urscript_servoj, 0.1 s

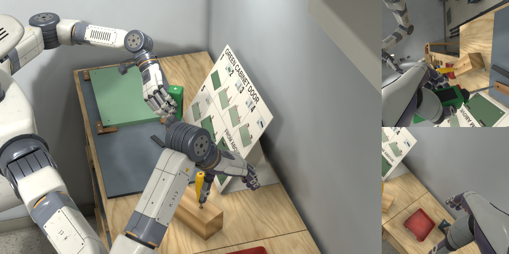R joints 9 83 27 115 84 -92 22, 435 -448 345, 0 0 -100, 100 0 0, 96, tips 15 -12 123, 21 106 124, 4 106 125, -13 107 122, -28 104 102. L joints 85 41 -83 96 127 -52 -111, 553 18 231, 49 -52 -70, 73 69 0, 36, tips 16 -19 124, 21 -71 125, 4 -70 125, -13 -69 122, -27 -68 110. Torso joints 700. Base. Camera -156 -1297 1328, 40 68 -61, 86 -51 0
servoj([0.1581, 1.4421, 0.4784, 2.0113, 1.4633, -1.6071, 0.3791]) # right
rq_move(0) # right
set_thumb([0.015, -0.012, 0.123]) # right
set_index([0.021, 0.106, 0.124]) # right
set_middle([0.004, 0.106, 0.125]) # right
set_ring([-0.013, 0.107, 0.122]) # right
set_little([-0.028, 0.104, 0.102]) # right
servoj([1.4840, 0.7118, -1.4565, 1.6727, 2.2190, -0.9118, -1.9420]) # left
rq_move(159) # left
set_thumb([0.016, -0.019, 0.124]) # left
set_index([0.021, -0.071, 0.125]) # left
set_middle([0.004, -0.070, 0.125]) # left
set_ring([-0.013, -0.069, 0.122]) # left
set_little([-0.027, -0.068, 0.110]) # left
set_torso([0.700])
set_base([0.000, 0.000, 0.0000])

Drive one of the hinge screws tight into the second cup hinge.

servoj([0.1587, 1.4419, 0.4794, 2.0118, 1.4630, -1.6091, 0.3789]) # right
servoj([1.4673, 0.8306, -1.4523, 1.6976, 2.1658, -0.8508, -1.8724]) # left
rq_move(200) # left
set_thumb([0.014, -0.052, 0.114]) # left
set_index([0.021, -0.053, 0.120]) # left
set_middle([0.004, -0.061, 0.122]) # left
set_ring([-0.012, -0.065, 0.120]) # left
set_little([-0.027, -0.067, 0.109]) # left
set_base([0.000, 0.000, -0.0002])
